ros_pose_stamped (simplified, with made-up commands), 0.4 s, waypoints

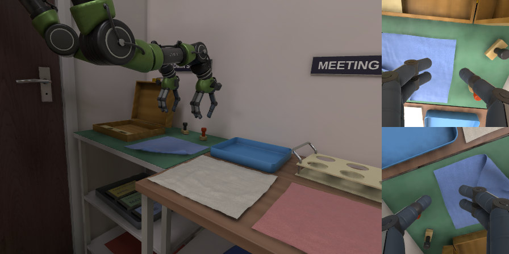R 639 -235 924, -3 1 -100, -97 22 3, 41, tips 0 -30 146, 12 28 147, -12 28 147. L 638 -41 925, -3 0 -100, 100 0 -3, 41, tips 0 30 146, 12 -28 147, -12 -28 147. Camera -72 -728 1052, 77 60 -21, 62 -78 5
right_pose: {position: {x: 0.6385, y: -0.2349, z: 0.9242}, orientation: {x: 0.623, y: -0.782, z: -0.010, w: 0.009}}
right_gripper: {position: 0.0406}
right_thumb: {thumb_x: 0.0000, thumb_y: -0.0296, thumb_z: 0.1458}
right_index: {index_x: 0.0115, index_y: 0.0280, index_z: 0.1467}
right_middle: {middle_x: -0.0115, middle_y: 0.0280, middle_z: 0.1467}
left_pose: {position: {x: 0.6384, y: -0.0406, z: 0.9247}, orientation: {x: -0.707, y: -0.707, z: 0.009, w: 0.010}}
left_gripper: {position: 0.0408}
left_thumb: {thumb_x: 0.0000, thumb_y: 0.0296, thumb_z: 0.1457}
left_index: {index_x: 0.0115, index_y: -0.0283, index_z: 0.1470}
left_middle: {middle_x: -0.0115, middle_y: -0.0283, middle_z: 0.1470}

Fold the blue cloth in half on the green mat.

right_pose: {position: {x: 0.6385, y: -0.2336, z: 0.8326}, orientation: {x: 0.623, y: -0.782, z: -0.014, w: 0.012}}
right_gripper: {position: 0.0410}
right_thumb: {thumb_x: 0.0000, thumb_y: -0.0299, thumb_z: 0.1459}
right_index: {index_x: 0.0115, index_y: 0.0284, index_z: 0.1468}
right_middle: {middle_x: -0.0115, middle_y: 0.0284, middle_z: 0.1468}
left_pose: {position: {x: 0.6385, y: -0.0397, z: 0.8334}, orientation: {x: -0.707, y: -0.707, z: 0.012, w: 0.011}}
left_gripper: {position: 0.0406}
left_thumb: {thumb_x: 0.0000, thumb_y: 0.0299, thumb_z: 0.1457}
left_index: {index_x: 0.0115, index_y: -0.0284, index_z: 0.1471}
left_middle: {middle_x: -0.0115, middle_y: -0.0284, middle_z: 0.1471}
